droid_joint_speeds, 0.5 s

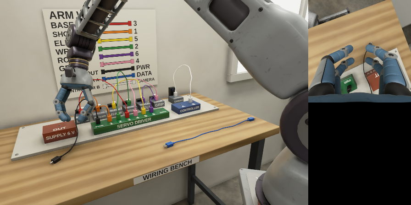R joints 25 41 83 24 71 -55, 870 -159 129, -3 44 -90, 95 30 11, 30, tips 18 -23 147, 18 23 147, -18 23 147, -18 -22 146. Torso joints 380. Camera 481 345 376, 24 -91 -34, -97 -24 -4

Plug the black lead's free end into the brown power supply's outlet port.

[0.07, 0.31, -0.31, 0.45, 0.39, 0.19, 0.76, 0.000, 0.000, 0.000, 0.000, 0.000, 0.000, 0.000, 0.000, 0.000, 0.000, 0.000, 0.000, 0.000]
